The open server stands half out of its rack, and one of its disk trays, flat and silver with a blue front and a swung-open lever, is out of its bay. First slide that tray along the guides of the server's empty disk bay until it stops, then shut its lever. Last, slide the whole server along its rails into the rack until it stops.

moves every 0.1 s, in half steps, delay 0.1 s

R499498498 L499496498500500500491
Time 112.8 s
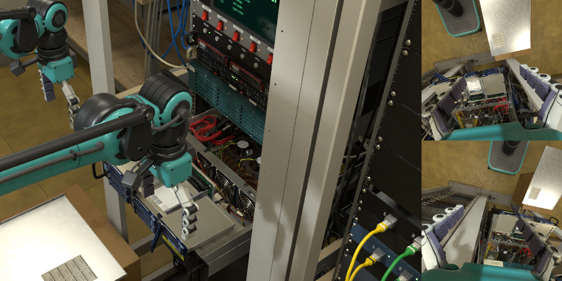C540 R489694426500600500438500579116e416615349 L423706514500600500438500579116e365616427

R500504504 L501508502501500497500
R500516513502500499500 L503524507504500494471
R503536531503500497500 L505552519510500488500
R504558550504500494500 L510578533515500482471
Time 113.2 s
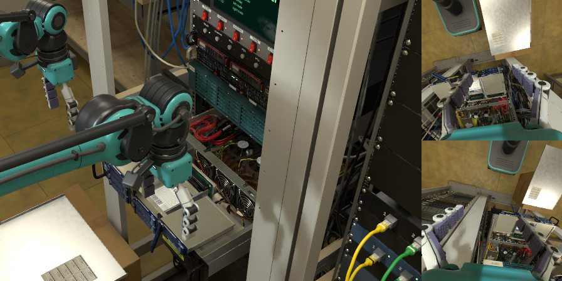C540 R490698429501600501438500579116e417615350 L423712515504600503438500579084e366616428

R505576566506500493500 L512600543519500476500
R507586576507500491500 L514614548522500473466
R508592580507500491500 L514620550524500472500
R508594580507500491500 L514622550524500472469
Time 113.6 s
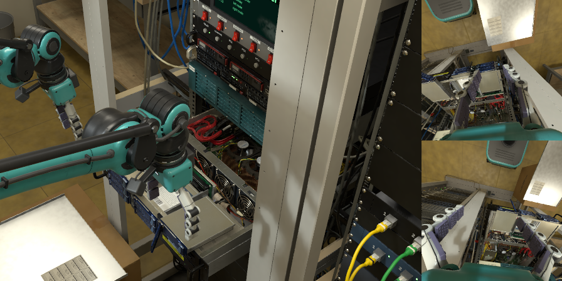C540 R491711440505600503438500579116e423617359 L426728523517598513438500579042e369618435

R508596580508500493500 L514618548522500473500
R509596582508500493500 L516614548522500473483
R509596582508500493500 L513598540519500478500
R509594582507502491500 L509574531515500484500
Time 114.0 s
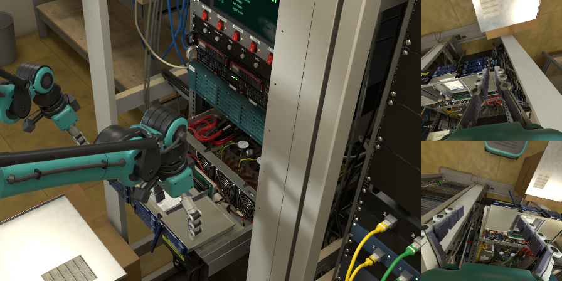C540 R493727453509599507439500579116e431621371 L429748531531592524439500579014e374623449

R508592578509500490500 L504546518509500490500
R508586574507500491500 L500520506504500494500
R506572562508500493500
R505554547 L499498498
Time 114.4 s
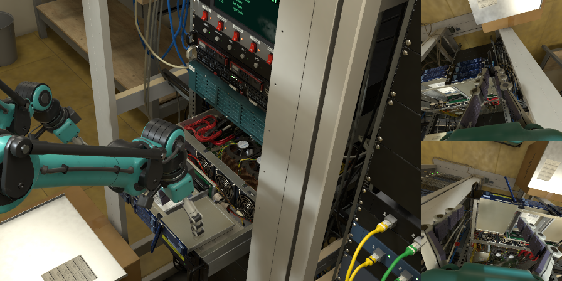C540 R494742466514598511439500579116e437628384 L429754533536589528439500579014e376626454

R502534529
hold
R499504503502500499500
R499498498
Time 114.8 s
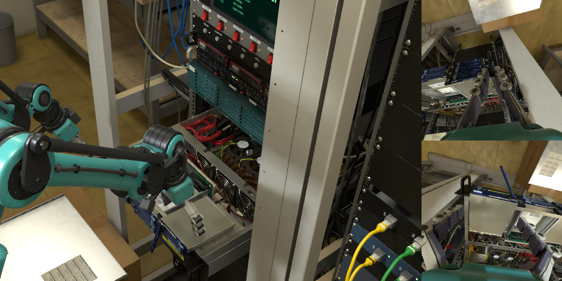C540 R495747470515598512439500579116e439630388 L429754534536589528439500579014e376627455

hold
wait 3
R500494496 L500494496
R500494494 L500492494
R500494494
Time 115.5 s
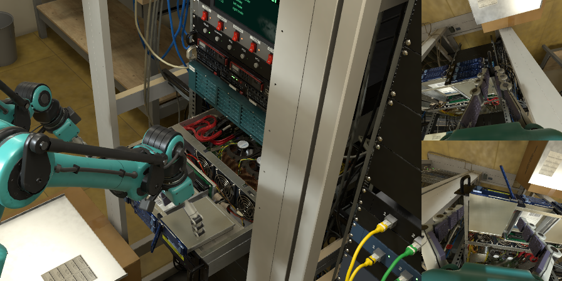C540 R495747470515598512439500579116e438630387 L429754534536589528438500579014e376626454

hold
hold
hold
R502512499 L505512502
R503526503 L512528508
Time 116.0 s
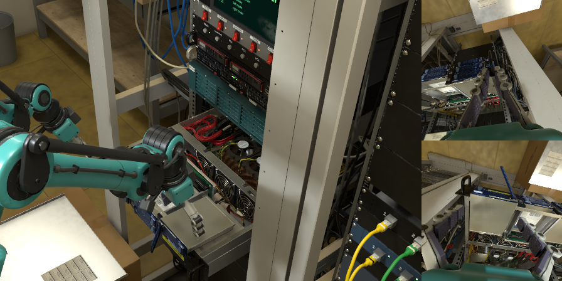C540 R495746470515598512439500579116e439630387 L429754533536589528438500579014e376626454

R506534504499498498500 L515538512
R506534504 L516538513
R505530502 L514532510
R504528500500500500500 L511528507
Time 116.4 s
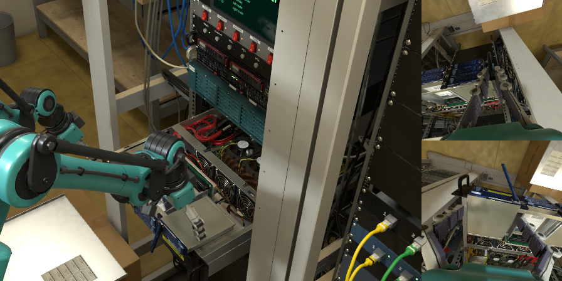C540 R496753471516598512438500579116e441633391 L432761536536589528438500579014e380631460

R504526499 L510524505
R504524500 L510522505
R502516499 L508514504
hold
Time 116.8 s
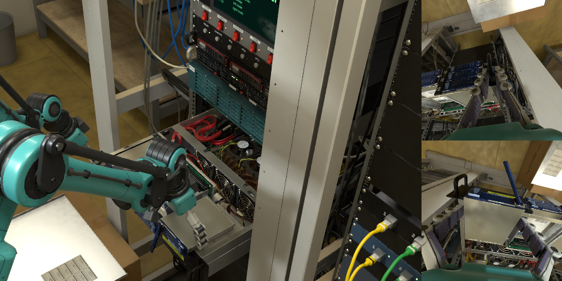C540 R496757471516598512438500579116e442636393 L433765537536589528439500579014e382634464

hold
R499496496500500500460
R499496498500500500460
R501498497500500500460
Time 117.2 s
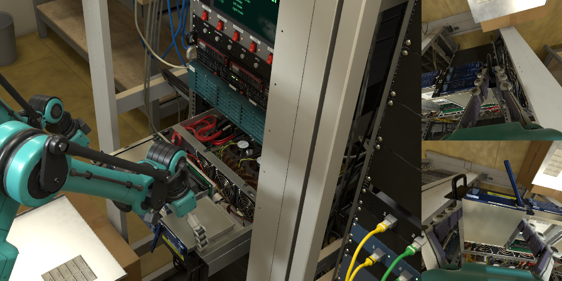C540 R496758471516598512438500579112e442636393 L434765537536589528439500579014e382634464

R501498497500500500490
R501498497500500500490 L499498498
R501498497500500500490
hold
hold
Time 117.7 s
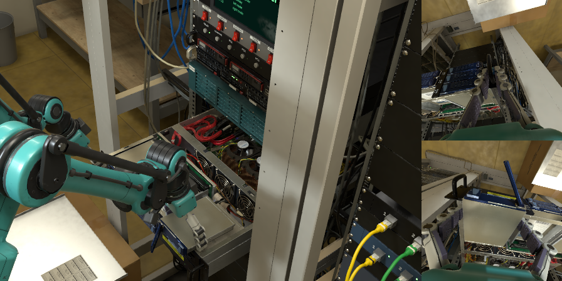C540 R496757471516598512438500579111e442636393 L434765537536589528439500579014e383635464

hold
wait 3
R495484498 L499496498500500500486
R488472496
R467468497502498499500
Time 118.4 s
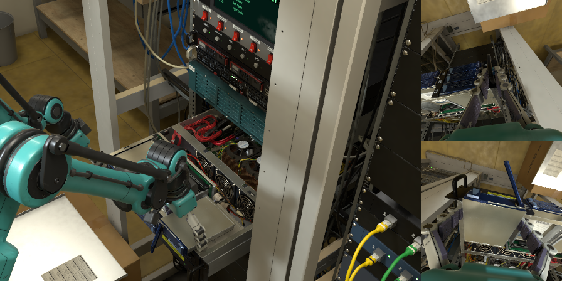C540 R496757471515598511438500579111e442635393 L434766537536589528439500579009e382635464

R442472500
R408476506503496497500
R385484513503494497500
R369490515503494497500
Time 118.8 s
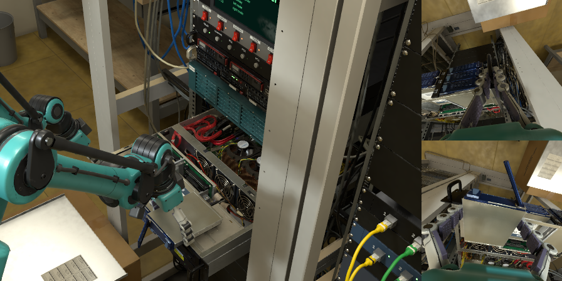C540 R484754473516598513437500578111e436632391 L434766537536589527439500579008e383635465

R363494517503494497500
R361494517503494497500
R365494516505494496500
R375498514504494499500
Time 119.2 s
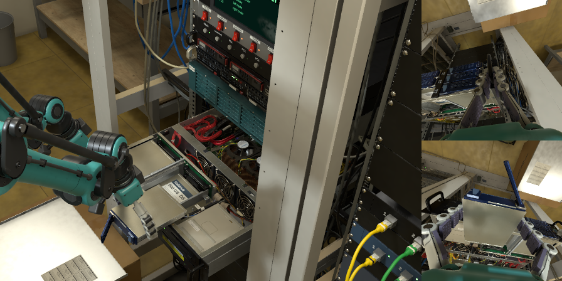C540 R462754476518597514435501576111e426629391 L434766537536589527439500579008e383635464

R393506512504494499500
R427522510
R458540507
R482548504
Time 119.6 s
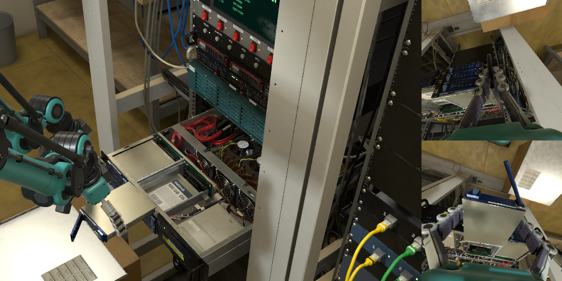C540 R448758479518597516433500574111e422630394 L434766537536589527438500579008e383635464

R494544502
R500528500
hold
hold
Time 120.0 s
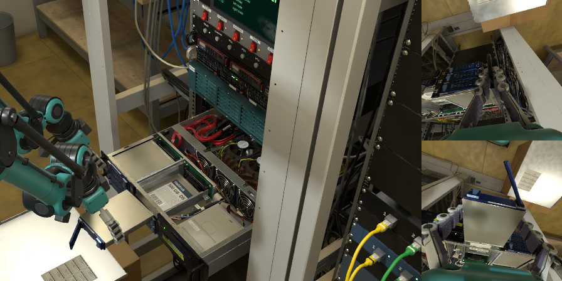C540 R447765479517597516433500574111e422634399 L434766537536589527438500579008e383635464

hold
hold
R502492499503500497500
R505492502
R508492504
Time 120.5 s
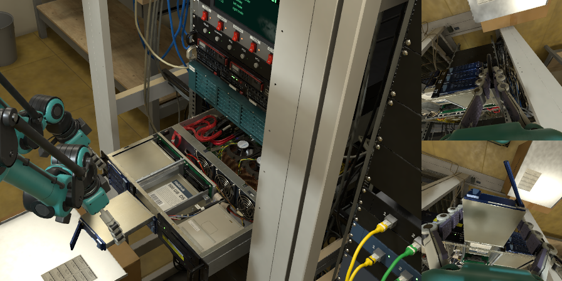C540 R448765480518597516433500574111e422634399 L434766537536589527438500579008e383635464

R508492505503500497500
R511492507
R511492507
R510492505
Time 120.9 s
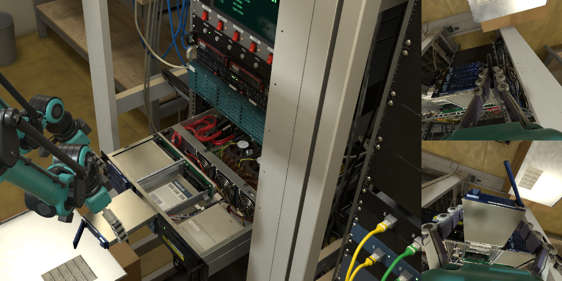C540 R450765481519597517433500574111e423635400 L434766537536589527439500579008e383635464

hold
R506490498
hold
R505490496
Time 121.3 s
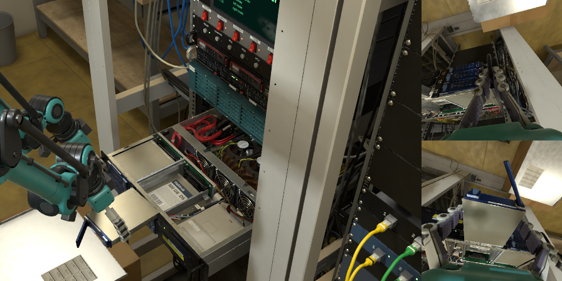C540 R451764482519597517433500574111e424635400 L434766537536589527438500579008e383635464

R504490500
R506492504
R507492508502502499500
R505492509502504499500
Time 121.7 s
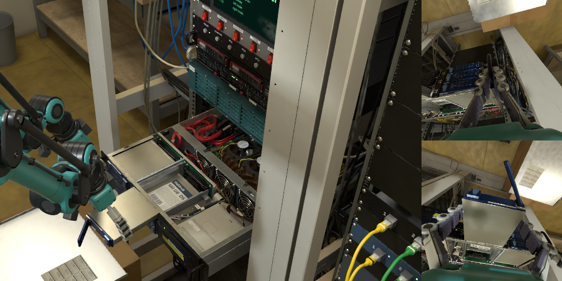C540 R452764483519597517433500574111e424635400 L434766537536589527439500579008e383635464

R505492509502504499500
R505492507501504497500
hold
hold
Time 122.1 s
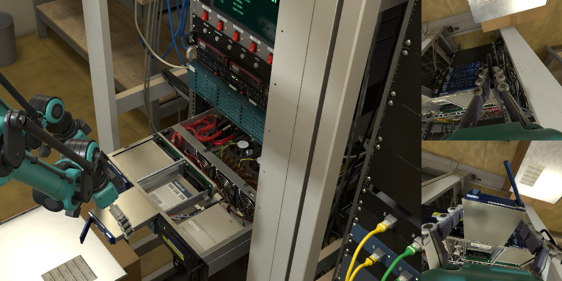C540 R453764484519597516435500576111e424636401 L434766537536589527439500579008e383635464

hold
R507494508502502499500
R518494519502506499500
R528496530502508499500
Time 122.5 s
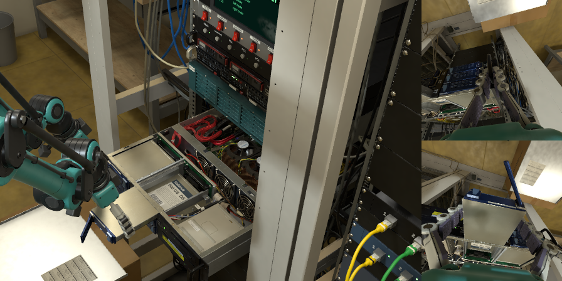C540 R454764486520597516435500576111e425637402 L434766537536589527439500579008e383635464

R536494534502508499500
R544494537
R548494538
R547494536
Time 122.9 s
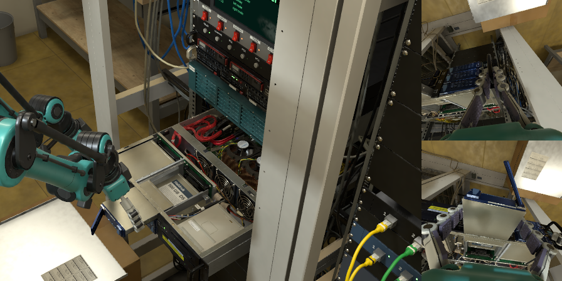C540 R461765492520597515438500579111e428640405 L434766537536589527439500579008e383635464

R539492530
R527492520
R516496509502500499510
hold
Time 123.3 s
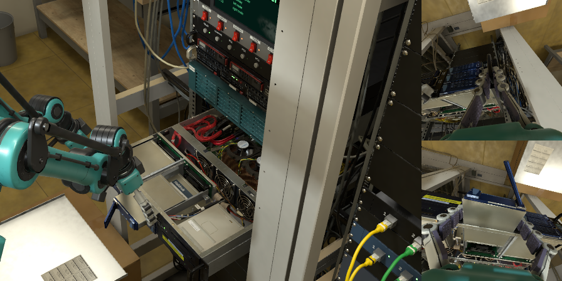C540 R466765496520597515438500579111e430643407 L434766537536589527439500579008e383634464

R502496499
hold
R499494498
R496480495
R492460490
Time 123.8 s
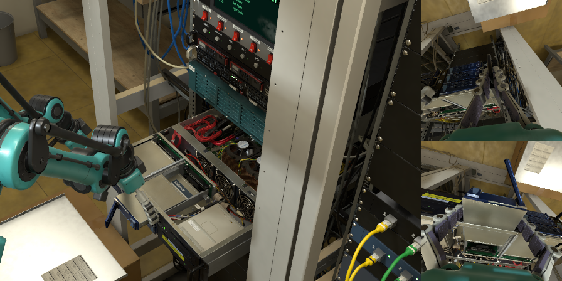C540 R467765496520597516438500579116e430643407 L434766537536589527439500579008e383635464

R487440488
R484428485499500498460
R480438480503500497460
R480456475506500493460
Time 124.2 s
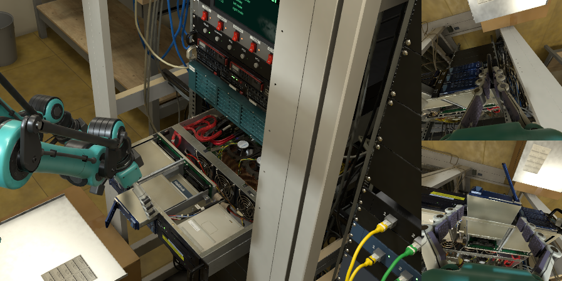C540 R465756495520597516438500579110e428637401 L434766537536589528439500579008e383635465

R479478472509500490460
R480492469508500488460
R478500470510500486460
R477504468510500486460
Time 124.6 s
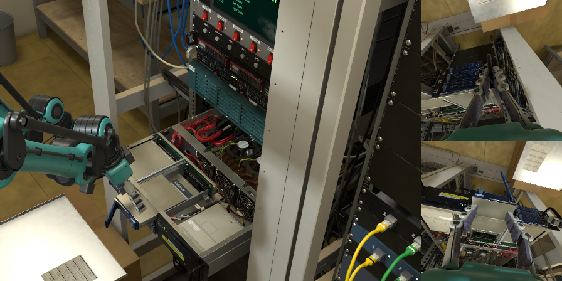C540 R461753490526594521438500579034e425633397 L434766537536589527439500579008e383635465

R477504468512500485467
R479504467512500487500
R480504469510500488500
R481502471508502488500
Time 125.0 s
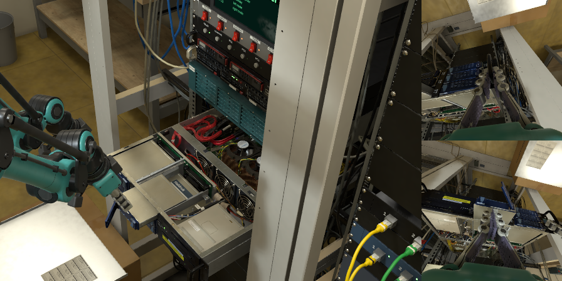C540 R458754486533591526438500579000e422631394 L434766537536589527439500579008e383635465

R486500480505500492500
hold
hold
R499498496
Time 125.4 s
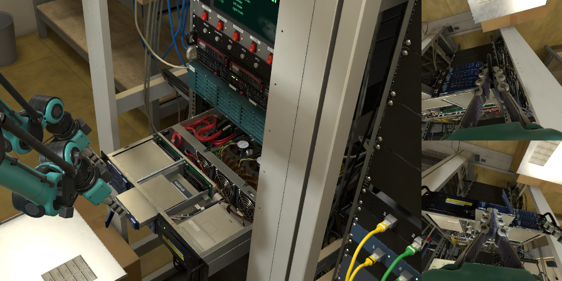C540 R456754483537588529438500579000e420630394 L434766537536589527439500579008e383635465

hold
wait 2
R499512496
R499526496
R501540497
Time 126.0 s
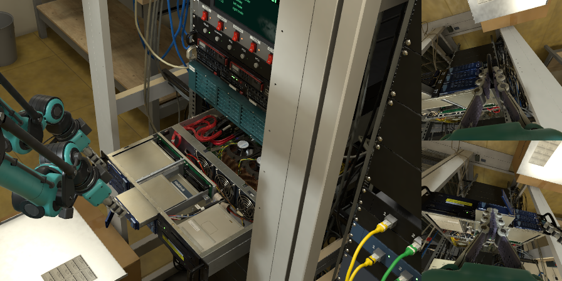C540 R456755483537588529438500579000e420631395 L434766537536589527439500579008e383635465

R504544500
R517532511
R529518521
R538506528
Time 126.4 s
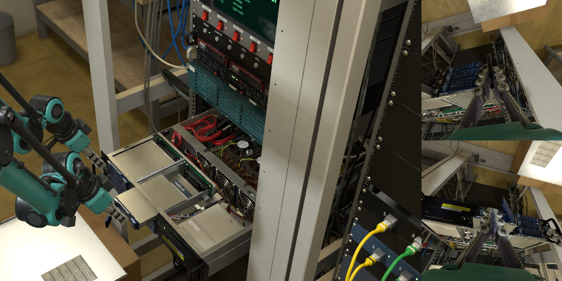C540 R457762484537588529438500579000e422635400 L434766537536589527439500579008e383635465

R547500534
R547498534
R544496533
R535496525
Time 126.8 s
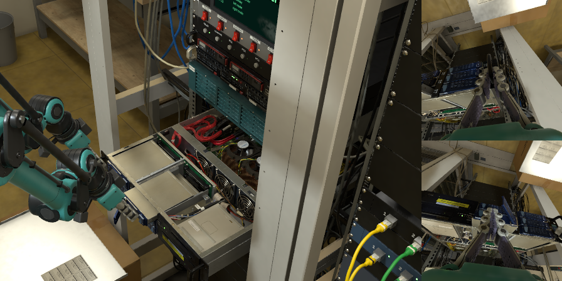C540 R464763489536589528438500579000e425638403 L434766537536589527439500579008e383635465

R524496519
R520496514
R517496511
hold
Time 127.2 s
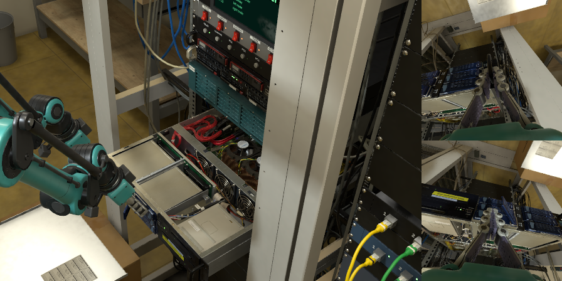C540 R468763493536589528438500579000e427639404 L434766537536589528439500579008e383635465

hold
hold
hold
R498484494
